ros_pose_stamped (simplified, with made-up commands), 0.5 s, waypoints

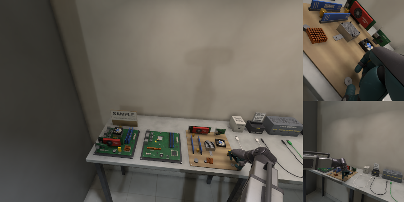R 600 -305 15, 0 0 -100, 99 17 1, 13, tips 17 25 104, 17 70 105, 6 36 86, -9 31 78, -18 32 70. Base. Camera 43 171 782, 85 1 -52, 2 -100 0
pose: {position: {x: 0.5998, y: -0.3051, z: 0.0151}, orientation: {x: 0.645, y: 0.764, z: 0.003, w: 0.000}}
gripper: {position: 0.0131}
thumb: {thumb_x: 0.0169, thumb_y: 0.0249, thumb_z: 0.1037}
index: {index_x: 0.0172, index_y: 0.0701, index_z: 0.1050}
middle: {middle_x: 0.0065, middle_y: 0.0359, middle_z: 0.0861}
ring: {ring_x: -0.0090, ring_y: 0.0312, ring_z: 0.0779}
little: {little_x: -0.0182, little_y: 0.0320, little_z: 0.0698}
base: {forward: 0.0000, left: 0.0000, turn_left: 0.000}

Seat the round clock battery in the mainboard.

pose: {position: {x: 0.5999, y: -0.3052, z: -0.0036}, orientation: {x: 0.644, y: 0.765, z: 0.003, w: 0.001}}
gripper: {position: 0.0130}
thumb: {thumb_x: 0.0169, thumb_y: 0.0244, thumb_z: 0.1042}
index: {index_x: 0.0173, index_y: 0.0703, index_z: 0.1059}
middle: {middle_x: 0.0065, middle_y: 0.0361, middle_z: 0.0860}
ring: {ring_x: -0.0088, ring_y: 0.0310, ring_z: 0.0786}
little: {little_x: -0.0179, little_y: 0.0325, little_z: 0.0701}
base: {forward: 0.0000, left: 0.0002, turn_left: 0.000}
